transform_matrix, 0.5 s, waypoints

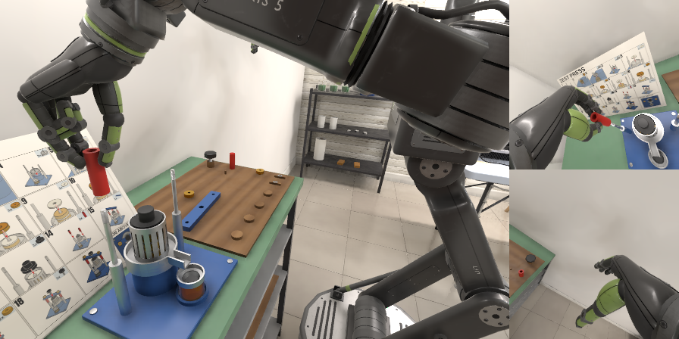R 547 -220 415, 0 0 -100, 100 0 0, 96, tips 15 -12 123, 21 106 124, 4 106 125, -13 107 122, -28 104 102. L 491 597 288, 1 0 -100, -94 -34 -1, 12, tips 14 -33 124, 24 -60 126, 6 -59 126, -10 -43 56, -22 -42 51. Base. Camera 193 816 416, 32 -85 -41, -93 -37 4
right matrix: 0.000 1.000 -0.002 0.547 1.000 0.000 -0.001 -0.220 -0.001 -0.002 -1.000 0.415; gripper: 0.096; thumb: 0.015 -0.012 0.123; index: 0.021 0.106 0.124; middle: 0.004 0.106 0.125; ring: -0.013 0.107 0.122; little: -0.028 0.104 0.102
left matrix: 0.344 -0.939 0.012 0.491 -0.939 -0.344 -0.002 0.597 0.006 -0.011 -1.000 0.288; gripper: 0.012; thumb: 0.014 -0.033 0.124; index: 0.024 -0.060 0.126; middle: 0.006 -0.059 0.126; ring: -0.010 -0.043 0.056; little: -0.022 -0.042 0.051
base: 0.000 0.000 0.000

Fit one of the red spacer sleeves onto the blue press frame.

right matrix: 0.000 1.000 -0.002 0.548 1.000 0.000 -0.001 -0.220 -0.001 -0.002 -1.000 0.415
left matrix: 0.345 -0.939 0.011 0.492 -0.939 -0.345 -0.002 0.599 0.006 -0.009 -1.000 0.221; gripper: 0.000; thumb: 0.015 -0.042 0.122; index: 0.022 -0.053 0.124; middle: 0.006 -0.055 0.124; little: -0.021 -0.041 0.051
